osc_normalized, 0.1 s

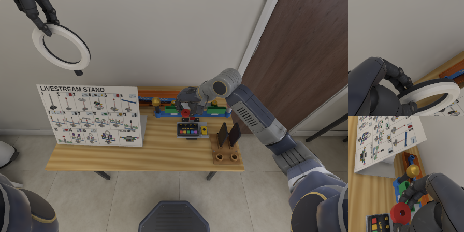R 487 -47 286, 0 -1 -100, 56 83 -1, 29, tips 15 22 124, 24 66 125, 7 64 125, -10 42 56, -22 42 51. L 577 363 578, 0 0 -100, -100 -1 0, 16, tips 15 -29 125, 24 -60 126, 6 -61 125, -10 -43 56, -22 -42 51. Base. Head 0 55. Camera 106 1 804, 57 0 -82, 0 -100 0

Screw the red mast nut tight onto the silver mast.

[0.130, -0.068, 0.048, 0.005, 0.000, 0.095, 0.71, 0.000, 0.000, 0.000, 0.000, 0.000, 0.000, 0.000, 0.000, 0.000, 0.000, 0.000, 0.000, 0.000, 0.000, 0.000, 0.000, 0.000, 0.000, 0.000, 0.000, 0.000, 0.97, 0.000, 0.000, 0.000, 0.000, 0.000, 0.000, 0.000, 0.000, 0.000, 0.000, 0.000, 0.000, 0.000, 0.000, 0.000, 0.000, 0.000, 0.000, 0.000, 0.000]
